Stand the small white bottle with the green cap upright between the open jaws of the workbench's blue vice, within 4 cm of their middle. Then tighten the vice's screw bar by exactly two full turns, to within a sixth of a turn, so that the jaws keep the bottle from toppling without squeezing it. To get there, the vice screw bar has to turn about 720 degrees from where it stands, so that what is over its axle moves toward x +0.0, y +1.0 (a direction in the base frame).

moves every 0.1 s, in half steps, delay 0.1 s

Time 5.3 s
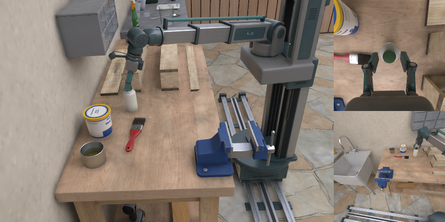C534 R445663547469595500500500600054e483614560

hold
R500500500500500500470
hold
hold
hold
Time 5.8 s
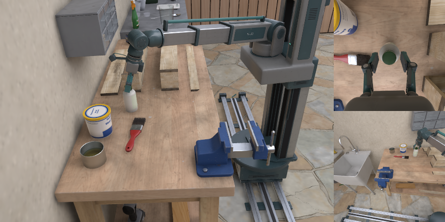C534 R445664547469595500500500600049e483614560

hold
hold
R502496499
R503478498500500500492
R510452492
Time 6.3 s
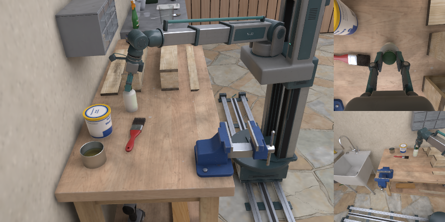C534 R445664547469595500500500600032e483614560

R528422476
R550402458
R574402439
R589410426
R600426417
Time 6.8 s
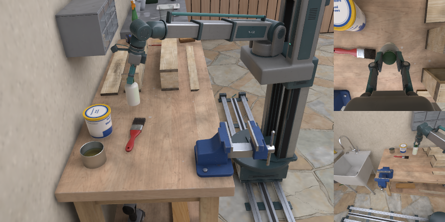C534 R453649540469595500500500600031e492599553

R606438411
R612448408
R612456406
R612462406
R612466406
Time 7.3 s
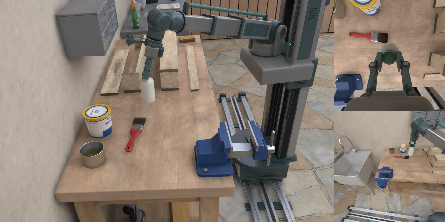C534 R474637522469595500500500600031e511590537

R614472405
R616474404
R616478404
R616480404
R616484404
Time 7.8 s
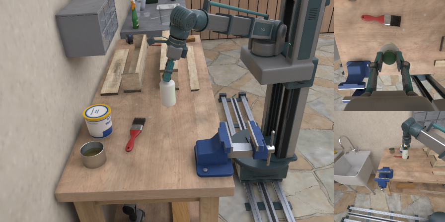C534 R496632504469595500500500600031e530586520

R616486404
R616488404
R615488402
R617490401
R617492401
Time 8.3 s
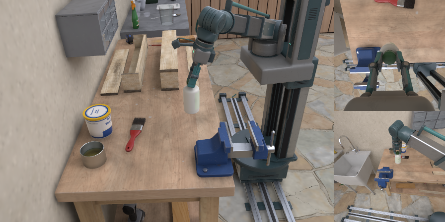C534 R519630484469595500500500600031e550584503

R618494403
R616494404
R616496404
R614496405
R602498416
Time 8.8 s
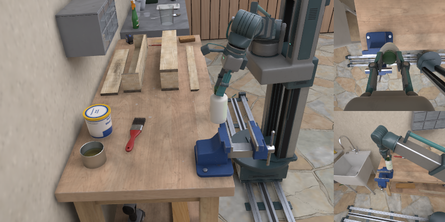C534 R541629465469595500500500600031e569583485

R583498431
R554498457
hold
hold
hold
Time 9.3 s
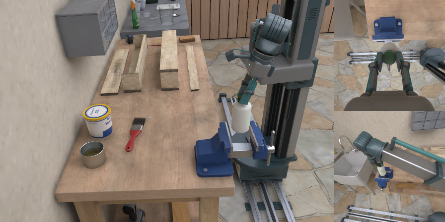C534 R555629454469595500500500600031e579583477

hold
R501524497
R502550495
R503578494
R505588493
